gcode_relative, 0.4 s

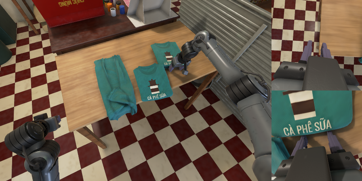R 635 -511 799, 27 -7 -96, -24 -97 0, 60. L 556 223 882, 57 -2 -82, -10 -99 -5, 28. Base. Head -25 58. Camera 222 -29 1446, 48 -22 -85, -42 -91 0

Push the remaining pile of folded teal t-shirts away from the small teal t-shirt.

T1 G91 G1 X19.0 Y-4.8 Z0.6
